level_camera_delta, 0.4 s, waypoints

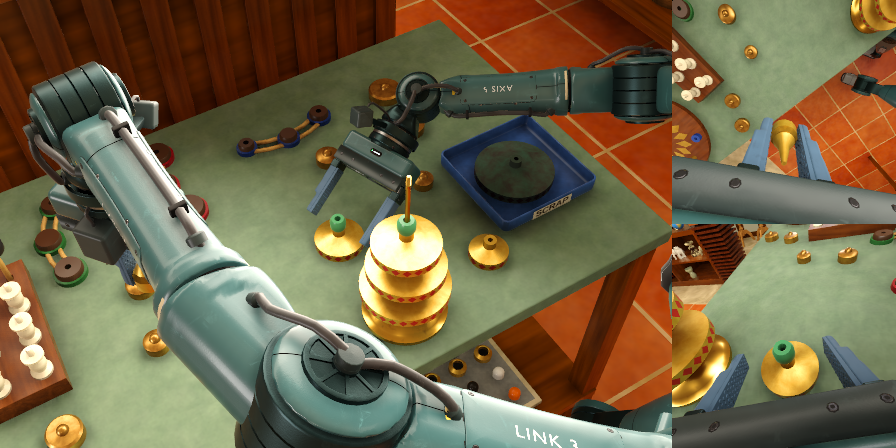R -34 849 711, -56 50 -66, -76 0 65, 87. L -209 596 439, 1 100 0, 92 -1 -39, 27. Base. Camera 891, -4 77 64, 100 5 0

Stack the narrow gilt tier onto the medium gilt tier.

R495525494500500500500 L500500500500500500473 B500500500
